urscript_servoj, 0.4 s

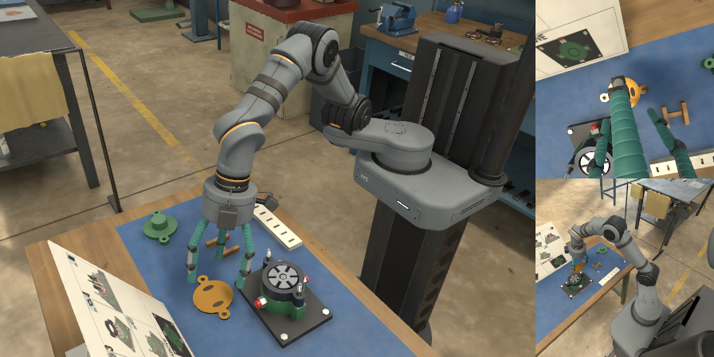R joints 51 -69 35 88 -13 49 -22, 619 33 925, 24 8 -97, 47 -88 4, 95. Torso joints 717. Base. Camera 863 566 1580, -46 -67 -59, -83 55 2
servoj([0.8855, -1.2112, 0.6185, 1.5325, -0.2256, 0.8503, -0.3855])
rq_move(66)
set_torso([0.717])
set_base([0.000, 0.000, 0.0000])

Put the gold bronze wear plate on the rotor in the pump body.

servoj([0.6078, -0.8843, 0.8462, 1.2336, -0.3390, 1.2348, -0.5668])
set_base([0.000, 0.000, -0.0001])
